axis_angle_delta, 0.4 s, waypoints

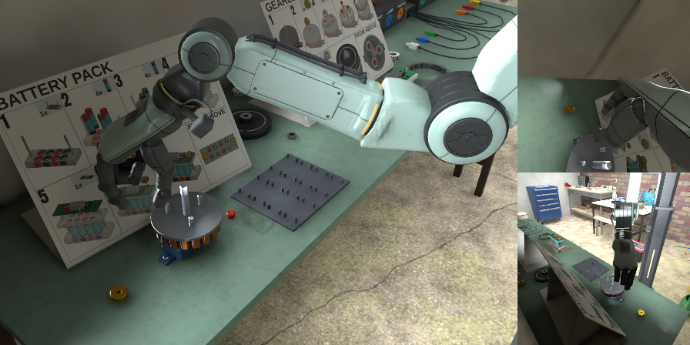R 37 665 141, 1 -1 -100, -20 98 -1, 20, tips 19 29 149, 20 83 150, 8 53 90, -14 49 80. Base. Camera -537 393 642, 79 12 -60, 14 -99 -1

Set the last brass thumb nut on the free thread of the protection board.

position: -7.0 2.7 -4.9; rotation: 0.09 0.08 0.99 4.8; gripper: 1.9; thumb: 0.0 0.0 0.0; index: 0.0 0.0 0.0; middle: 0.0 0.0 0.0; ring: 0.0 0.0 0.0
base: 0.0 0.0 0.0
